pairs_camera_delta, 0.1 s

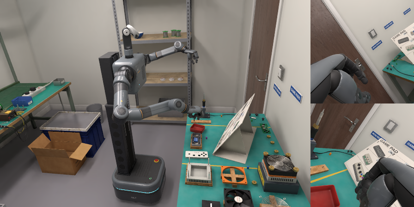R 293 104 1512, 38 78 50, 90 -44 0, 0, tips 25 43 81, 24 48 124, 6 44 75, -13 40 67. L 353 -369 1973, 38 92 11, -74 23 63, 7, tips 16 -29 124, 25 -63 125, 6 -44 75, -13 -40 67. Base. Camera 910, -8 -90 -44

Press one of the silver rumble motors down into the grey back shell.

R: position x=-11 y=+18 z=-26 rotation rx=+3.2 ry=+9.1 rz=+1.4 thumb thumb_x=-1 thumb_y=+1 thumb_z=-1 index index_x=+0 index_y=+0 index_z=+0 middle middle_x=+0 middle_y=+0 middle_z=+0 ring ring_x=+0 ring_y=-1 ring_z=+1 | L: position x=+0 y=+0 z=+0 grip=+1 thumb thumb_x=+0 thumb_y=+0 thumb_z=+0 index index_x=+0 index_y=+1 index_z=+0 middle middle_x=+0 middle_y=+0 middle_z=+0 ring ring_x=+0 ring_y=+0 ring_z=+0 | base forward=+0 left=+0 turn_left=+0.0
